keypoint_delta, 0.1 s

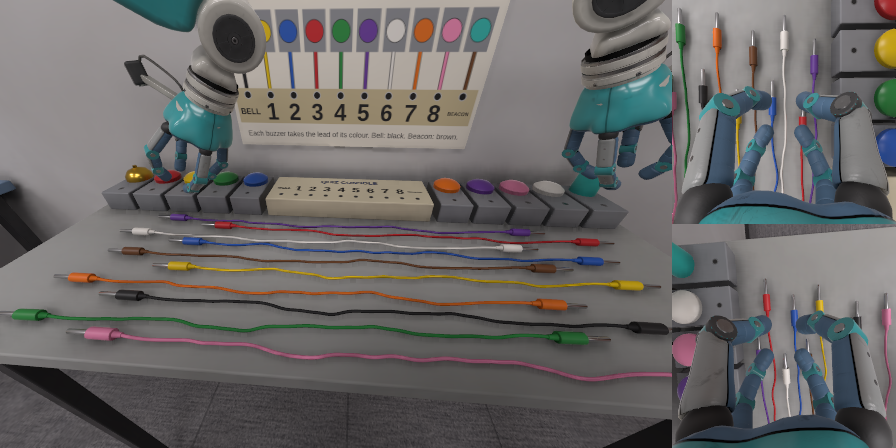R 379 126 305, 51 86 -6, -70 37 -61, 34, tips 0 -24 123, 23 0 123, 0 23 123, -23 0 123. L -237 154 353, -56 83 4, -53 -39 75, 34, tips 0 24 123, 24 0 123, 0 -23 123, -24 0 123. Base. Head 0 35. Camera 278, 0 57 82, 100 0 0

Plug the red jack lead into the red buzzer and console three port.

R527525506508492509506497499t500499500i500500500m500500500r500500500 L501507503503501499497497505t500500500i500500500m500499500r500500500 B500500500
